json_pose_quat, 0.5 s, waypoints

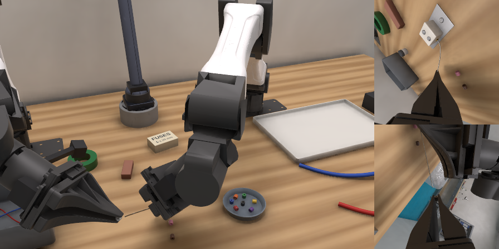R 445 -142 111, 58 67 -47, -8 61 79, 7. L 368 -55 34, -31 -57 -76, 76 34 -56, 0. Camera 844 -180 490, -81 30 -51, 35 94 0
{"right": {"position": [0.445, -0.142, 0.111], "rotation": [0.288, 0.099, 0.850, 0.429], "gripper": 0.007}, "left": {"position": [0.368, -0.055, 0.034], "rotation": [0.007, 0.459, 0.818, -0.347], "gripper": 0.000}}

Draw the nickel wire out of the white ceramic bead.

{"right": {"position": [0.445, -0.146, 0.111], "gripper": 0.003}, "left": {"position": [0.368, -0.055, 0.033], "gripper": 0.026}}
